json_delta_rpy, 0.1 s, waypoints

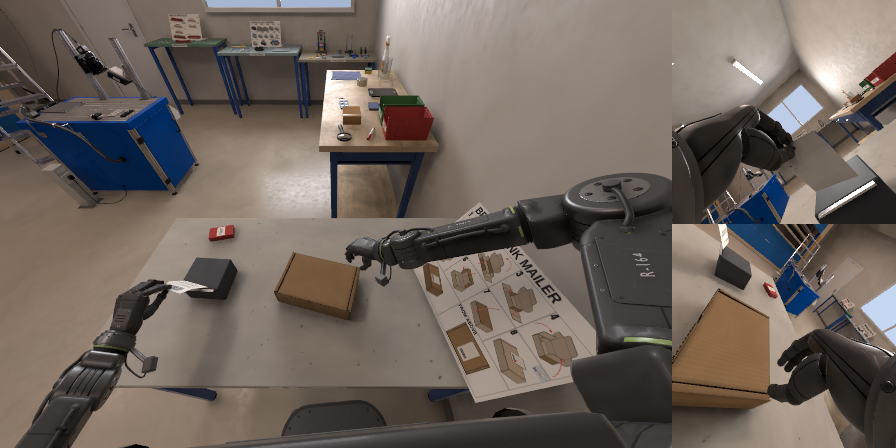R 483 -90 145, 9 10 -99, 69 71 13, 27, tips 13 20 105, 17 59 105, 3 59 105, -10 59 102, -23 61 92. L 418 399 183, 81 -11 -57, -57 8 -82, 0, tips 14 -37 103, 20 -44 105, 4 -45 105, -10 -42 101, -23 -42 92. Base. Camera 132 -5 701, 67 -5 -74, -7 -100 0

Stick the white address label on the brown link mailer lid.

{"right": {"position": {"x": -0.1, "y": -0.5, "z": 0.0}, "rotation": {"roll": 0.1, "pitch": 0.0, "yaw": -0.5}, "grip": 0.32, "thumb": {"thumb_x": 0.1, "thumb_y": 0.1, "thumb_z": 0.0}, "index": {"index_x": 0.0, "index_y": 0.1, "index_z": 0.0}, "middle": {"middle_x": 0.0, "middle_y": 0.1, "middle_z": 0.0}, "ring": {"ring_x": 0.0, "ring_y": 0.4, "ring_z": 0.0}, "little": {"little_x": 0.0, "little_y": -0.2, "little_z": 0.0}}, "left": {"position": {"x": 0.1, "y": -0.3, "z": -0.1}, "rotation": {"roll": 0.0, "pitch": -0.3, "yaw": -0.2}, "thumb": {"thumb_x": 0.0, "thumb_y": -8.0, "thumb_z": -3.0}, "index": {"index_x": -3.0, "index_y": 7.0, "index_z": -3.0}, "middle": {"middle_x": 0.0, "middle_y": 4.0, "middle_z": -2.0}, "ring": {"ring_x": -1.0, "ring_y": -2.0, "ring_z": 1.0}, "little": {"little_x": -0.1, "little_y": 0.1, "little_z": 0.0}}, "base": {"forward": -0.1, "left": -0.6, "turn_left": 0.0}}
